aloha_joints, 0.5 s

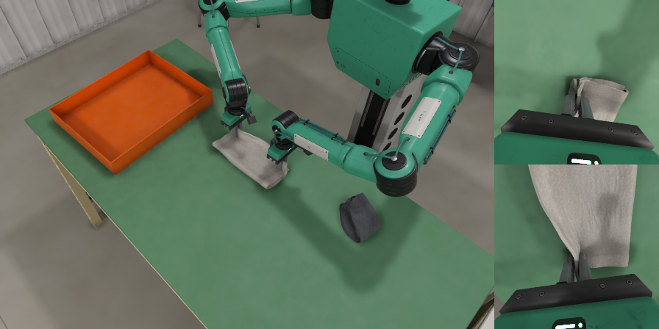R joints 75 51 -97 113 -107 76 -31, 501 -230 24, 1 0 -100, 99 10 1, 9. L joints 81 17 -104 103 76 -76 5, 484 -10 25, 1 0 -100, 99 10 1, 8. Torso joints 656. Base. Camera 1133 555 1145, -40 -46 -79, -75 66 0
[1.405, 0.301, -1.811, 1.804, 1.331, -1.325, 0.087, 0.07, 1.311, 0.886, -1.699, 1.979, -1.869, 1.335, -0.534, 0.08, 0.656, 0.000, 0.000, 0.000]

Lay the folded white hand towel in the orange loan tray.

[1.543, 0.313, -1.720, 1.766, 1.472, -1.428, 0.000, 0.04, 1.445, 0.862, -1.605, 1.933, -1.729, 1.458, -0.599, 0.04, 0.656, 0.000, 0.000, 0.000]
